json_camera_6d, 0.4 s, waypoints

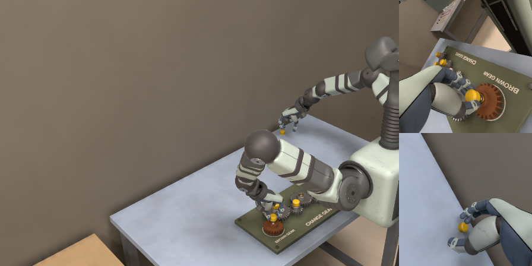R 392 -22 2198, 7 85 52, -82 -25 52, 39, tips 13 14 104, 20 65 105, 5 65 105, -8 34 55. L 250 280 1690, 6 85 52, -90 27 -33, 17, tips 13 -22 104, 20 -52 106, 5 -53 105, -8 -35 47. Base. Camera 1209, -6 -85 -52
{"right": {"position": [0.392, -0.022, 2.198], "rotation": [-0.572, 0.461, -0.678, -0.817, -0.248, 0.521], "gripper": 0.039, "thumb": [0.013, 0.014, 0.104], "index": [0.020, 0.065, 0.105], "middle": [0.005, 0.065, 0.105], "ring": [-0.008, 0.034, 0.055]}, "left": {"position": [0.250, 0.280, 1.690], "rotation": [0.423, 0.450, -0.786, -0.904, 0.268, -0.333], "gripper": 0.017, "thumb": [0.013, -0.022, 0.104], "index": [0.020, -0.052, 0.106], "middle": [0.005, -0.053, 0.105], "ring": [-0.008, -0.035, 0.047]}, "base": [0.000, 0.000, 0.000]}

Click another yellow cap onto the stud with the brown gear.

{"right": {"position": [0.377, -0.037, 2.244], "rotation": [-0.737, 0.392, -0.550, -0.672, -0.344, 0.655], "gripper": 0.039, "thumb": [0.013, 0.013, 0.104], "index": [0.020, 0.065, 0.105], "middle": [0.005, 0.065, 0.105], "ring": [-0.009, 0.034, 0.055]}, "left": {"position": [0.250, 0.280, 1.690], "rotation": [0.423, 0.449, -0.787, -0.904, 0.268, -0.333], "gripper": 0.003, "thumb": [0.015, -0.044, 0.096], "index": [0.018, -0.038, 0.101], "middle": [0.005, -0.043, 0.101], "ring": [-0.008, -0.036, 0.047]}, "base": [0.000, 0.000, 0.000]}
